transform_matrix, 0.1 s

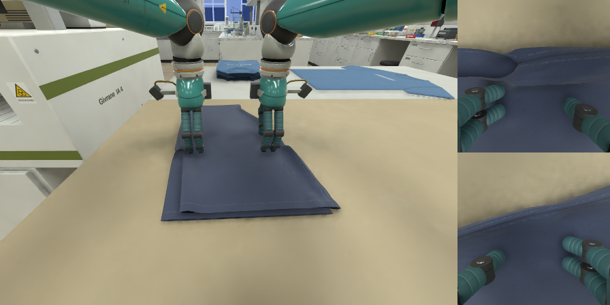R 585 -92 219, 0 0 -100, -100 -6 0, 60, tips 0 -39 145, 12 38 147, -12 38 146. L 577 80 220, 1 0 -100, 100 5 1, 60, tips 0 39 145, 12 -38 146, -12 -38 146. Base. Head 0 36. Camera 196 0 451, 81 0 -58, 0 -100 0
right matrix: 0.057 -0.998 0.001 0.585 -0.998 -0.057 -0.001 -0.092 0.001 -0.001 -1.000 0.219; gripper: 0.060; thumb: 0.000 -0.039 0.145; index: 0.012 0.038 0.147; middle: -0.012 0.038 0.146
left matrix: -0.054 0.999 0.006 0.577 0.999 0.054 0.002 0.080 0.002 0.006 -1.000 0.220; gripper: 0.060; thumb: 0.000 0.039 0.145; index: 0.012 -0.038 0.146; middle: -0.012 -0.038 0.146
base: 0.000 0.000 0.000
head: 0.001 0.621

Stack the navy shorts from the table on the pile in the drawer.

right matrix: 0.056 -0.998 0.003 0.585 -0.998 -0.056 -0.001 -0.092 0.001 -0.003 -1.000 0.213; thumb: 0.000 -0.040 0.145; index: 0.012 0.039 0.147
left matrix: -0.053 0.999 0.007 0.577 0.999 0.053 0.002 0.079 0.002 0.007 -1.000 0.214; gripper: 0.061; thumb: 0.000 0.040 0.145
head: 0.002 0.621
